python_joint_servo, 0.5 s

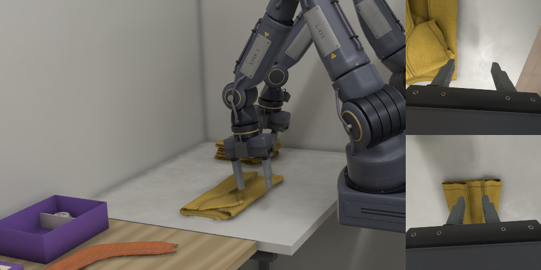R joints -37 41 -23 111 -16 29 122, 448 -85 868, 17 0 -99, -99 -1 -17, 30. L joints -38 40 -37 117 7 39 -88, 368 155 852, -13 0 -99, -99 -1 13, 65. Torso joints 500. Base. Camera -308 1589 1362, 48 -85 -23, -87 -48 -5
right.servo_j([-0.649, 0.715, -0.398, 1.936, -0.278, 0.499, 2.121])
right.gripper.move(0.030)
left.servo_j([-0.671, 0.705, -0.652, 2.046, 0.120, 0.684, -1.530])
left.gripper.move(0.065)
torso.move(0.500)
base.move(0.000, 0.000, 0.000)

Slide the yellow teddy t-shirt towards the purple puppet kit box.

right.servo_j([-0.651, 0.702, -0.393, 1.966, -0.310, 0.470, 2.077])
left.servo_j([-0.672, 0.727, -0.658, 1.981, 0.134, 0.750, -1.483])
left.gripper.move(0.062)
